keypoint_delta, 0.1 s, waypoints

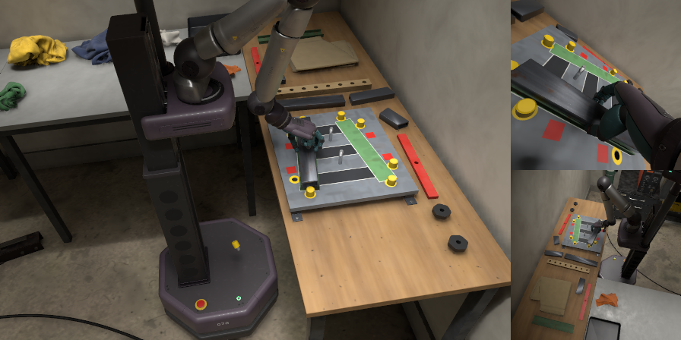R 116 887 1009, 13 99 -1, 99 -13 -2, 44, tips 15 18 124, 23 77 126, 7 77 126, -10 43 56, -22 42 51. Base. Camera 1804, -4 70 72, 100 6 0

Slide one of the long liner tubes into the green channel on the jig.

R500495497514499506486503507t504544483i498476494m499476491r500500500l500500500 B500500500
